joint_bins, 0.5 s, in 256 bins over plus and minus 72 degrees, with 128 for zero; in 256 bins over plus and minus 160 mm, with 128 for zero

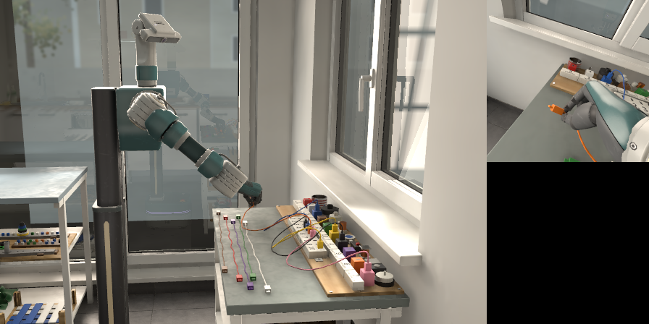R joints 51 14 -97 101 -4 -69 113, 462 177 849, 18 40 -90, 98 -2 19, 0, tips 13 37 125, 17 50 125, 6 45 63, -10 43 56, -22 42 51. Torso joints 766. Base. Camera 187 -1806 1434, 11 97 -20, 99 -11 1

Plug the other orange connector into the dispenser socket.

123 127 126 120 122 134 131 0 128 128 128 128 128 128 128 128 128 128 128 128 128 128 128 128 128 128 128
